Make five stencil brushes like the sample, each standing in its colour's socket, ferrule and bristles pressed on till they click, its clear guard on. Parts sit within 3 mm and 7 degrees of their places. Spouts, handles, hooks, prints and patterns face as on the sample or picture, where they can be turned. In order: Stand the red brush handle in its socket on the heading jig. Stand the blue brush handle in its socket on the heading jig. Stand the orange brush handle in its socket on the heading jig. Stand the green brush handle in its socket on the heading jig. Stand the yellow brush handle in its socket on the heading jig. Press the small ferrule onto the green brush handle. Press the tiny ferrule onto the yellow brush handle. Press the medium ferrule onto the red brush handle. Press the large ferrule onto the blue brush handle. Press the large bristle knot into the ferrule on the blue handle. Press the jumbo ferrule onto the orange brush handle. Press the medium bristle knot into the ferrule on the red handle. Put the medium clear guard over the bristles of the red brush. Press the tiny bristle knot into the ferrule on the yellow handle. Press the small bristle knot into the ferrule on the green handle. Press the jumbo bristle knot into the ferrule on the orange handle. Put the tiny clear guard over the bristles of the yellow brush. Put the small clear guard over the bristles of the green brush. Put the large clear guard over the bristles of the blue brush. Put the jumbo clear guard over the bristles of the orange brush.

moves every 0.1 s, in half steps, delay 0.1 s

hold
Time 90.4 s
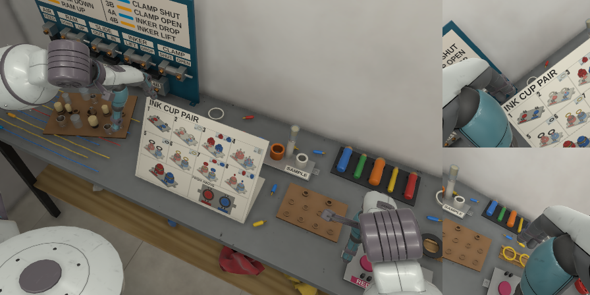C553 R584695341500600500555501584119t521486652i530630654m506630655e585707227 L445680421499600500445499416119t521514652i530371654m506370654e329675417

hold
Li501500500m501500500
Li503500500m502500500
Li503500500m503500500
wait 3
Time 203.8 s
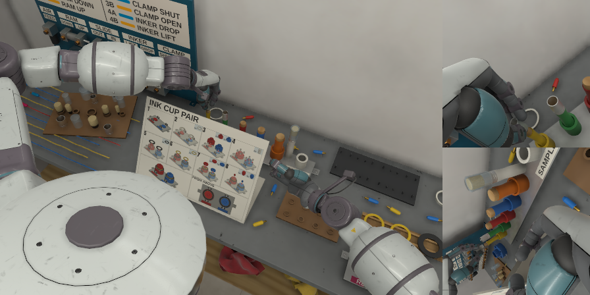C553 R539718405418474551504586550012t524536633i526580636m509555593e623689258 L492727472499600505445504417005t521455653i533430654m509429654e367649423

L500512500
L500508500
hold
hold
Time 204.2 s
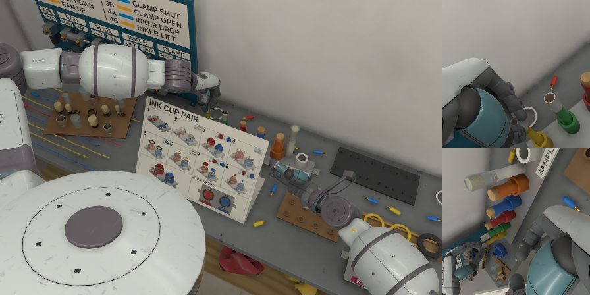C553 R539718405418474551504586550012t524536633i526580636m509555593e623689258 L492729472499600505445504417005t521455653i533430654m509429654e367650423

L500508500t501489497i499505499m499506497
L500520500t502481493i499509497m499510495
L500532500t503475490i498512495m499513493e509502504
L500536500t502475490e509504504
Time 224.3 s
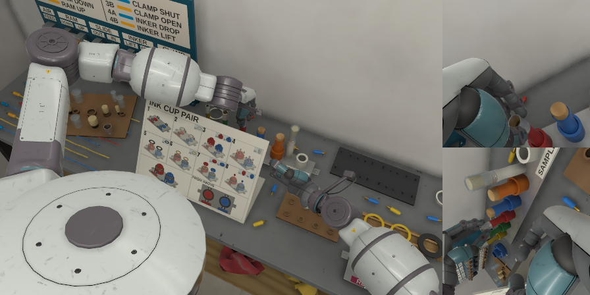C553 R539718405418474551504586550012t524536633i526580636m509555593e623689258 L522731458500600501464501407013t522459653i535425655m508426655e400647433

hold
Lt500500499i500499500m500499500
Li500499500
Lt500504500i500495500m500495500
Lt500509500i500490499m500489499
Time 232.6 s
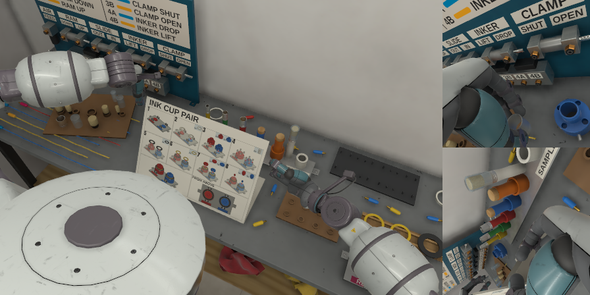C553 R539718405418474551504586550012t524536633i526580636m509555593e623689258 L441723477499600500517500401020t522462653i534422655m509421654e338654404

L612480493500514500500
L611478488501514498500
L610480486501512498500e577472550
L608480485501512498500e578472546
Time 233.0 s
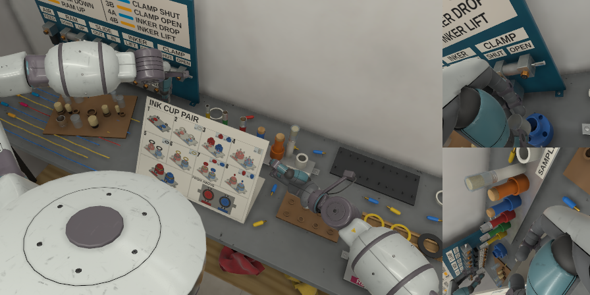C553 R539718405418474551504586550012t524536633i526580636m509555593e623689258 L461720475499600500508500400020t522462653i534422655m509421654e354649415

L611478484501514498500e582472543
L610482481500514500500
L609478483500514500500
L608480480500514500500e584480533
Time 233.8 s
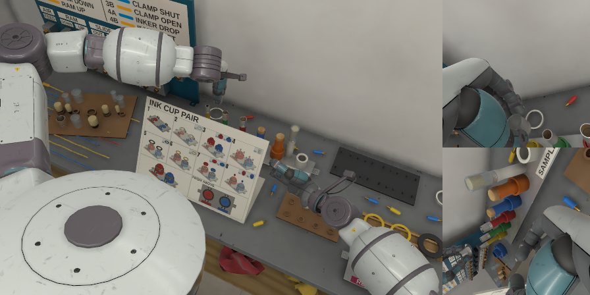C553 R539718405418474551504586550012t524536633i526580636m509555593e623689258 L506711465499600500489500401020t522462653i534422655m509421654e389640430

L598482448500514500500e583482513
L592482447501512498500e576486510
L582486450499510497500e573488507
L569504455498508499500e565494506
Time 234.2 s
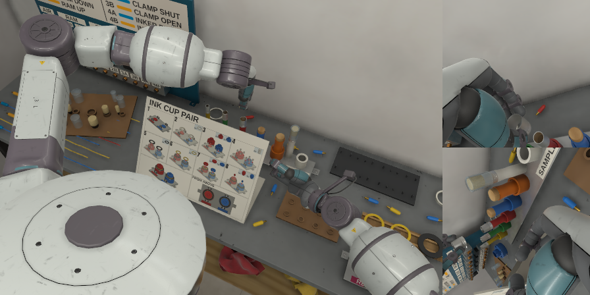C553 R539718405418474551504586550012t524536633i526580636m509555593e623689258 L527708454500600500480500402020t522462653i534422655m509421654e406636432

L557522463500508500500
L541548476500506500500
L520562489
L505564498
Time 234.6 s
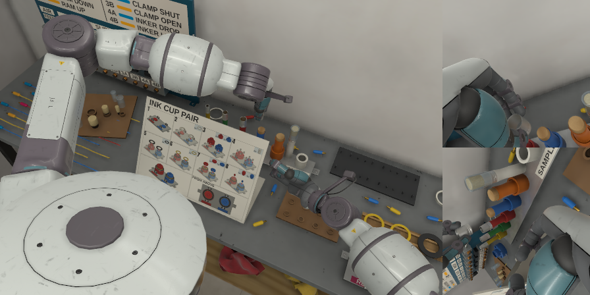C553 R539718405418474551504586550012t524536633i526580636m509555593e623689258 L534718449499600500477500403020t522462653i534422655m509421654e415640433

L499550502e503520503
L500530500
hold
hold
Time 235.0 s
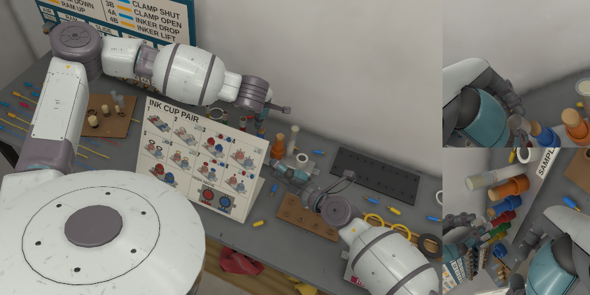C553 R539718405418474551504586550012t524536633i526580636m509555593e623689258 L534723449499600500477500403020t522462653i534422655m509421654e416643434

hold
L499500502
hold
hold
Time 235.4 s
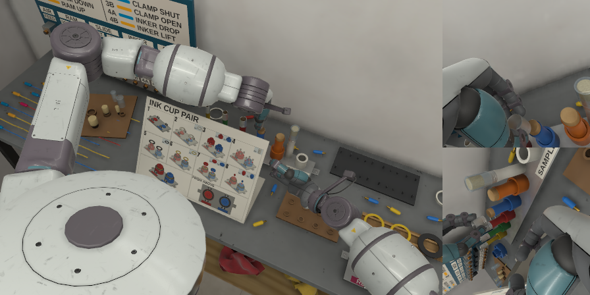C553 R539718405418474551504586550012t524536633i526580636m509555593e623689258 L534723449499600500477500403020t522462653i534422655m509421654e416643434

hold
L499500502
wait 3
L506506500501500498500
L511512500502500496500
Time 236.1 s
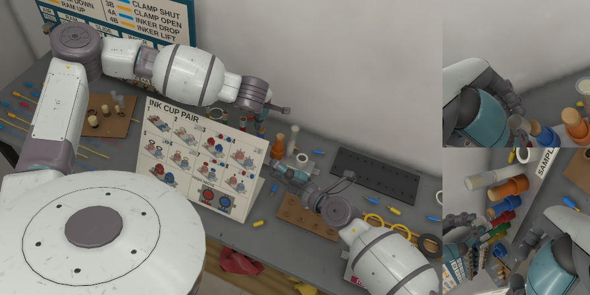C553 R539718405418474551504586550012t524536633i526580636m509555593e623689258 L535724450500600500477500403020t522462653i534422655m509421654e416643434

L513516501502500496500
L512516503502500496500
L508514501
L502514501503500499500
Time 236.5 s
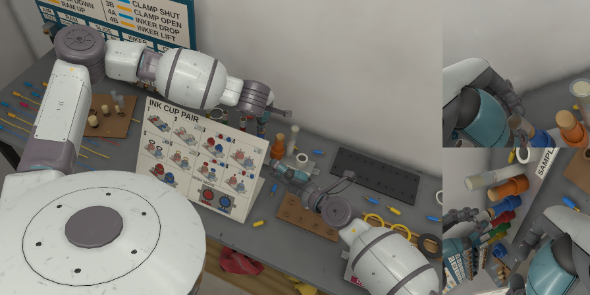C553 R539718405418474551504586550012t524536633i526580636m509555593e623689258 L537727450502600501477501403020t522462653i534422655m509421654e417646434

L500512500
L498512499
L500506500
hold
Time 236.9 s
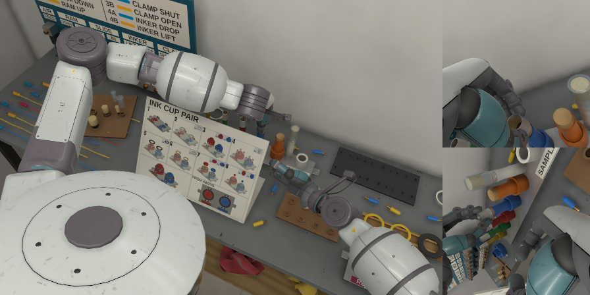C553 R539718405418474551504586550012t524536633i526580636m509555593e623689258 L537729450502600502477503403020t522462653i534422655m509421654e418647434

hold
L500500500
hold
hold
L501500498
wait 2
Lt500492498i500505498m499503499
hold
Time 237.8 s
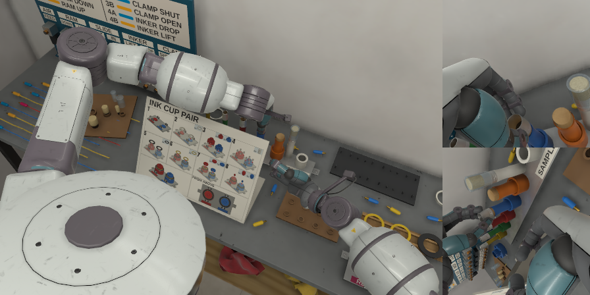C553 R539718405418474551504586550012t524536633i526580636m509555593e623689258 L537729450502600502477503403020t522462653i534422655m509421654e418647434

hold
L500510500t501484495i499508498m500507498
L500520500t502473491i498513496m500512496e502504501
L500532500t503469488i497516495m499515494e504510502
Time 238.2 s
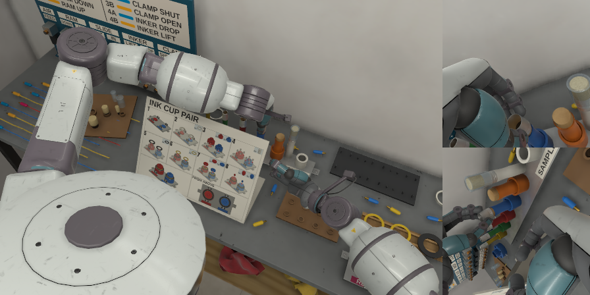C553 R539718405418474551504586550012t524536633i526580636m509555593e623689258 L537731450502600502477503403018t522460653i535423654m509422654e418648434

L500536500t503469488i497517494m499515494e504516502
L498540499t504468488e504518502
L499534502497500501500i497516495
L499520502
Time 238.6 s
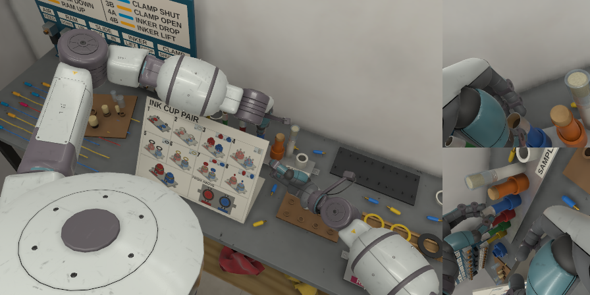C553 R538718404418474551504586550012t524536633i526580636m509555593e623689258 L537732450503600503477504403016t521460653i535423654m508423653e418648434

L500502500
L500494500
L500488500
hold
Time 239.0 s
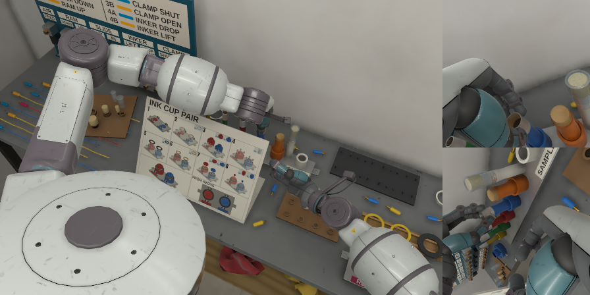C553 R539718405418474551504587550012t524536633i526580636m509555593e623689258 L537731450502600502477502403016t521459653i535422655m508422654e418648434

hold
L500498500
hold
hold
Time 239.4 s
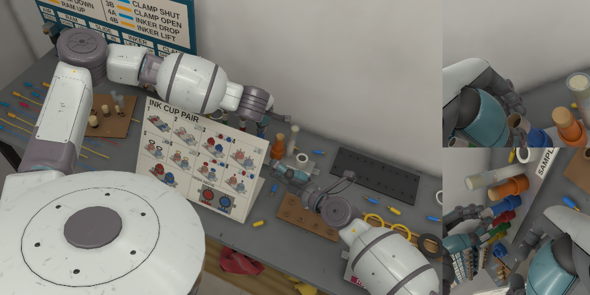C553 R539718405418474551504586550012t524536633i526580636m509555593e623689258 L537730450503600502477503403016t521459653i535422655m508422654e418648434

hold
L498504499
L498510499
hold
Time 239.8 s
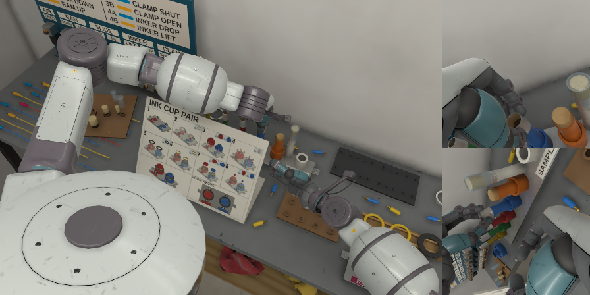C553 R539718405418474551504586550012t524536633i526580636m509555593e623689258 L537731450503600502477503403016t521459653i535422655m508422654e418648434

hold
hold
L501500498
hold
hold
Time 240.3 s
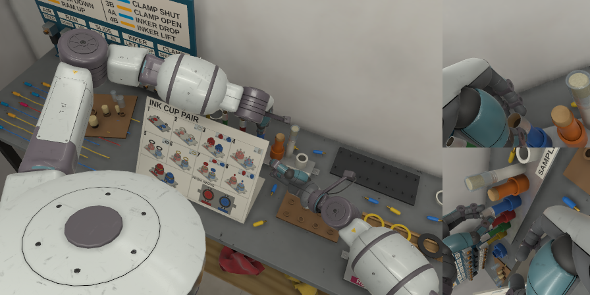C553 R539718405418474551504586550012t524536633i526580636m509555593e623689258 L537731450503600502477503403016t521459653i535422655m508422654e418648434

Lt502484495i498509497m500508497
Lt500499500i500501500m500501500
Lt500501500i500499500m500499500
hold
Li500499500m500499500
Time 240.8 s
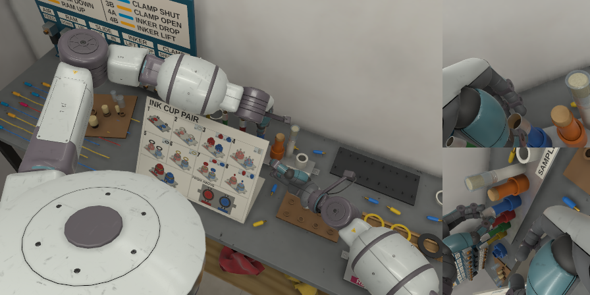C553 R539718405418474551504586550012t524536633i526580636m509555593e623689258 L537731450503600502477502403020t521462653i535421655m508421654e418648434

Lt500500499i500499500m500499500
Lt500504500i500495500m500495500
Lt500508500i499493500m501492500
Li499495500m501494500
Lt500504500i499499500m501499500
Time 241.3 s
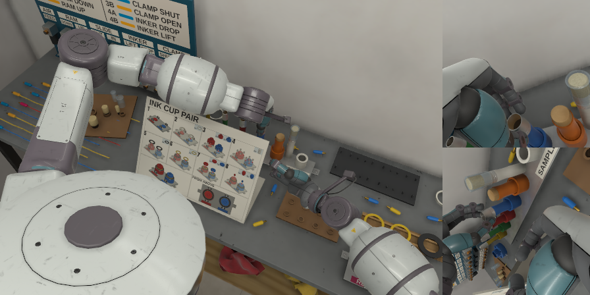C553 R539718405418474551504586550012t524536633i526580636m509555593e623689258 L537731450503600502477502403034t521468653i535414655m508413655e418648434

L500492500t500501500m501502500e498488499
L500476500
L500454500
L498432499
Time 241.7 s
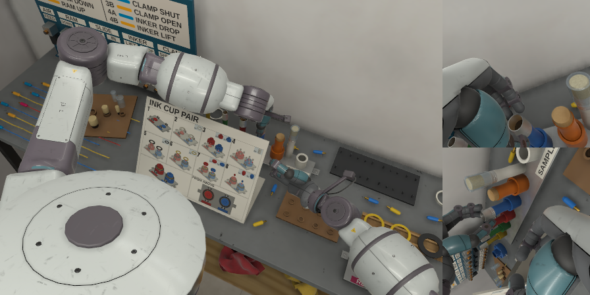C553 R539718405418474551504586550012t524536633i526580636m509555593e623689258 L537728450503600502477502403034t521469653i534415655m509415654e417645434

L486424503497498503500e485460494
L470426509493496506500e473458493
L448446515490494509500e462468493
L429476520486492512500e450486494
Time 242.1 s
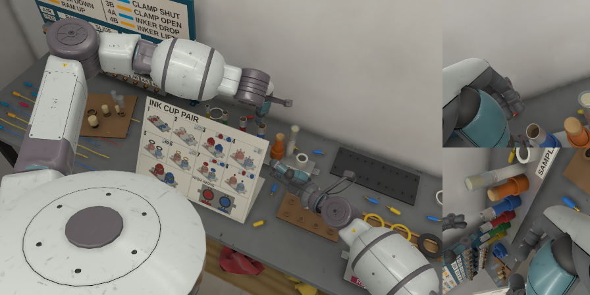C553 R539718404418474551504586550012t524536633i526580636m509555593e623689258 L531712451499600498479498402034t521469653i534415655m509415654e412638433

L412498524484488513500e446498495
L399508529480486516500e438500493
L392514530480486517500e434506492
L390512530482486516500e435506490
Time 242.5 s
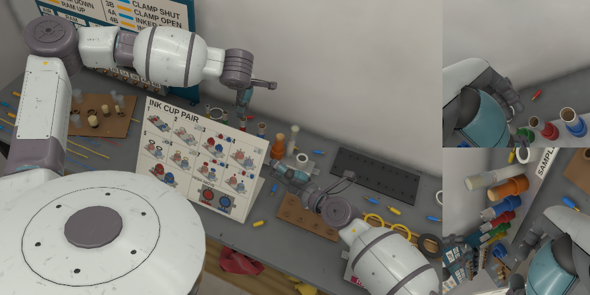C553 R539718405418474551504587550012t524536633i526580636m509555593e623689258 L513713455491599486488485402034t521469653i534415655m509415654e398638431

L391510528485486515500e434504487
L389514527486486513500e435506485
L389512527488486512500e433506483
L387512526493486512500
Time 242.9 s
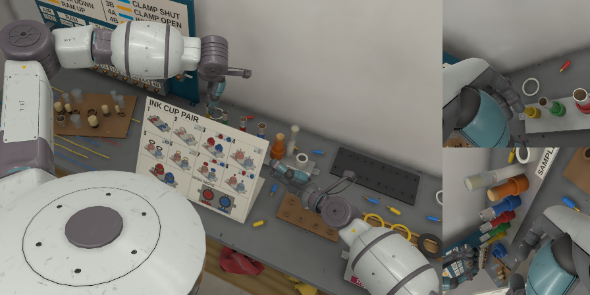C553 R539718405418474551504586550012t524536633i526580636m509555593e623688258 L490715460484595474500474403034t521469653i534415655m509415654e384640428

L387512526496488509500
L387514526499488508500
L387514526500486506500e425514471
L388512524501486507500e427512467
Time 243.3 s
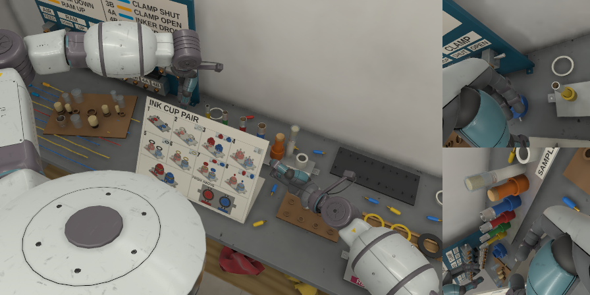C553 R539718405418474551504586550012t524536633i526580636m509555593e623689258 L464718466481593470512472405034t521469653i534415655m509415654e368643422

L388512524501486507500e428514465
L388512524502486505500e429518462
L387512526504486506500
L387512526504488506500
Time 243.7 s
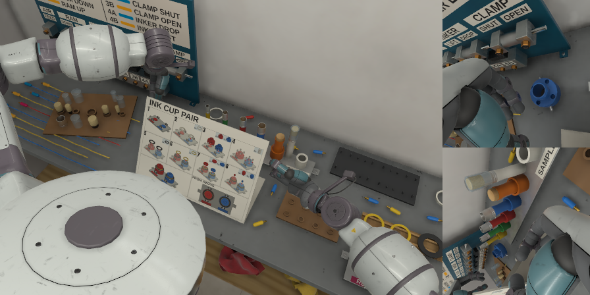C553 R539718405418474551504586550012t524536633i526580636m509555593e623688258 L440720471481593469523474406034t521469653i534415655m509415654e352647414

L388514524501488507500
L388512524502486505500
L388512524504486506500
L385512525505488504500
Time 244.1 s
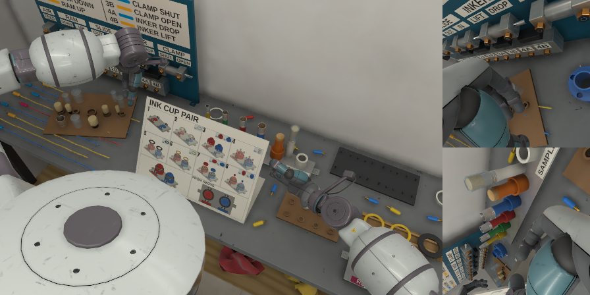C553 R539718405418474551504586550012t524536633i526580636m509555593e623688258 L420723476481593469531476408034t521469653i534415655m509415654e340653405

L386512524507488503500
L386512524509486499500
L386510524512486498500
L384510523514486497500
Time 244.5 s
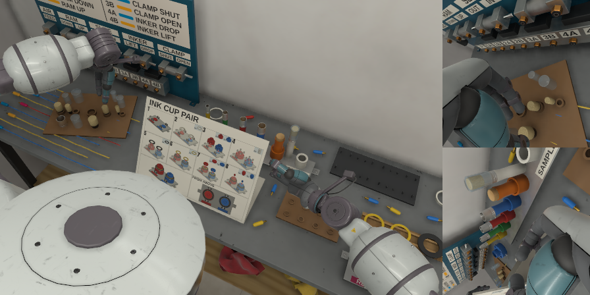C553 R539718405418474551504586550012t524536633i526580636m509555593e623689258 L393725482484595473541481411034t521469653i534415655m509415654e328658394

L385512521518486494500
L385512521519486491500e449532426
L385510521522486490500e451538425
L386510519522486490500e456538425
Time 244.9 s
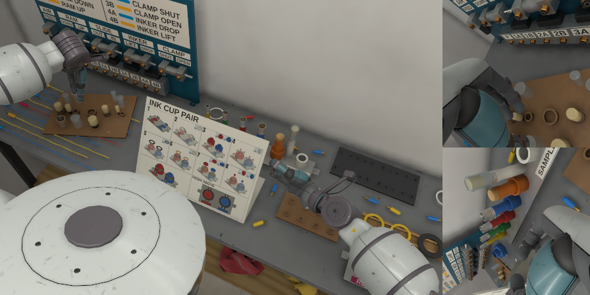C553 R539718405418474551504587550012t524536633i526580636m509555593e623689258 L372728486490598482548489413034t521469653i534415655m509415654e317664380

L395516519522486490500e464532435
L406530517521488491500e470526442
L427552513516492494500e479520457
L451566508510494496500e489510476
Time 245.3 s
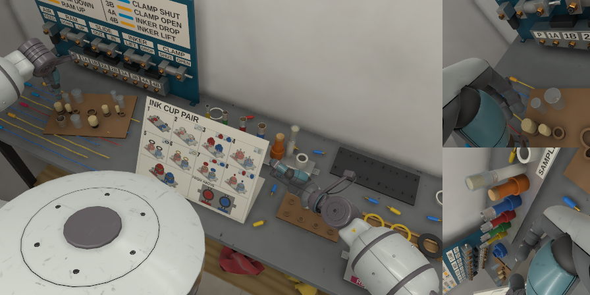C553 R539718404418474551504587550012t524536633i526580636m509555593e623689258 L350734491499600497556498417034t521469653i534415655m509415654e311670368

L476566505507496499500e497504492
L492554503e500500500
L499532502e501498503
L501514498
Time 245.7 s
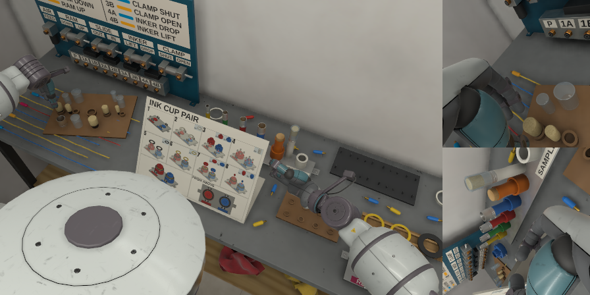C553 R539718405418474551504587550012t524536633i526580636m509555593e623689258 L347745491500600499557500418034t521469653i534415655m509415654e311670367

hold
hold
hold
L502506510
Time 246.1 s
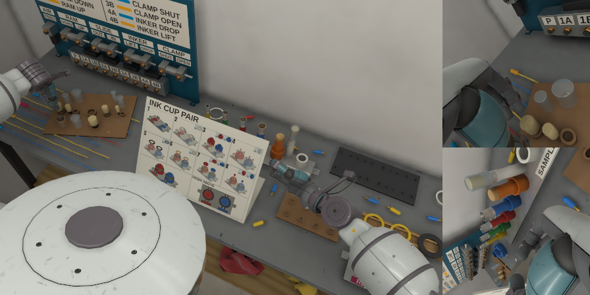C553 R539718405418474551504586550012t524536633i526580636m509555593e623689258 L347745491500600500557500418034t521469653i534415655m509415654e311670367

L506514518
L506524516
L503530508
L501530503
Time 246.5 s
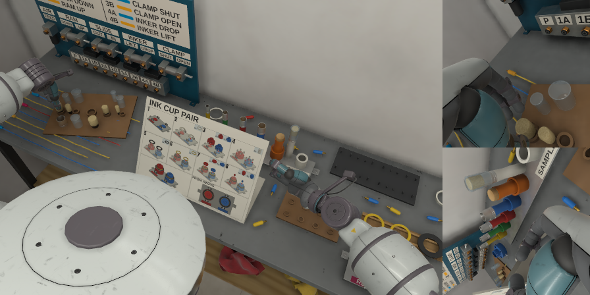C553 R539718405418474551504587550012t524536633i526580636m509555593e623689258 L348750494500600500557500418034t521469653i534415655m509415654e313669371

L500524500
L500514500
hold
hold
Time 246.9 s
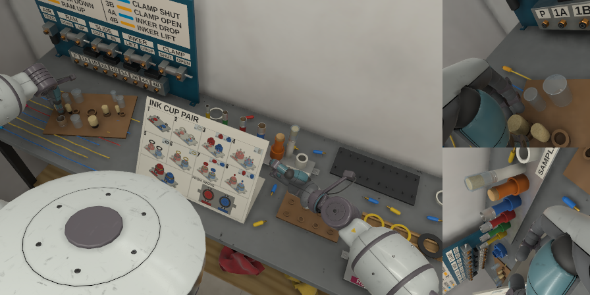C553 R539718405418474551504586550012t524536633i526580636m509555593e623689258 L348753494500600500557500418034t521469653i534415655m509415654e313668372

hold
Lt500497500i500505500m500504500
Lt500496500i500506500m500505500
Lt500496500i500506500m500505500
Lt500496500i500507500m500505500
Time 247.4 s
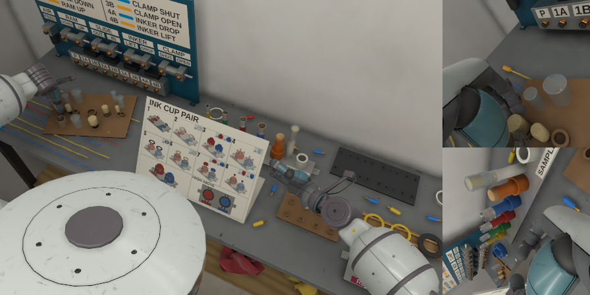C553 R539718405418474551504586550012t524536633i526580636m509555593e623689258 L348753494500600500557500418025t521466653i534421655m509420655e313668372

Lt500497500i500506500m500505500
Lt501500500m500505500
Li499503499m500501500
Lt501495499i499504499m500501499
